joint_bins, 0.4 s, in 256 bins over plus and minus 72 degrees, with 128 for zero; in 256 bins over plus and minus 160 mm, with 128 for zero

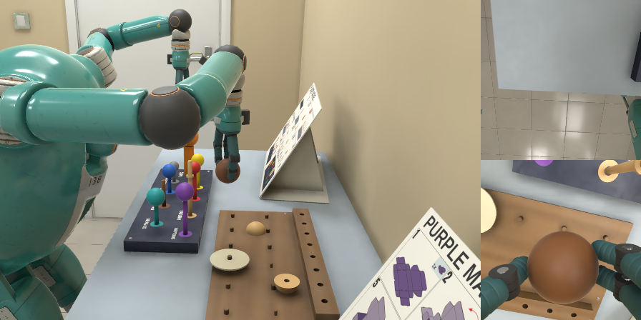R joints 106 50 -62 107 96 -99 -26, 455 -73 157, 1 0 -100, -27 96 -1, 46, tips 0 -31 145, 12 31 147, -12 32 146. L joints 133 132 -93 126 -72 104 -67, 283 460 216, 0 0 -100, 0 -100 0, 126, tips 0 75 145, 12 -74 147, -12 -74 147. Torso joints 419. Base. Camera 482 -1042 508, 0 95 -32, 100 1 3

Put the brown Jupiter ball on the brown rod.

148 118 126 139 145 130 161 62 128 128 128 128 128 128 128 128 128 128 128 128 128 128 128 128 255 128 128 128 128 128 128 128 128 128 128 128 128 128
